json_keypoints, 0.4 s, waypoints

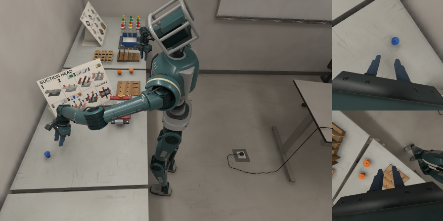R 321 -410 1044, 1 0 -100, -93 37 -1, 25. L 577 396 944, 22 36 -91, 85 -53 0, 40. Base. Camera -84 974 1970, 9 -69 -72, -97 -21 7
{"right": {"points": [320.1, -410.0, 1164.0, 342.3, -418.2, 1044.2, 300.2, -401.5, 1043.8]}, "left": {"points": [550.4, 353.0, 1052.7, 602.5, 380.3, 944.0, 552.0, 412.0, 944.0]}, "base": [0.0, 0.0, 0.000]}

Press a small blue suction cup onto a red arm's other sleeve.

{"right": {"points": [320.4, -409.9, 1164.0, 342.5, -418.1, 1044.2, 300.4, -401.4, 1043.8]}, "left": {"points": [587.5, 401.1, 1032.6, 643.1, 416.5, 923.3, 599.5, 457.2, 923.1]}, "base": [0.0, 0.1, 0.000]}
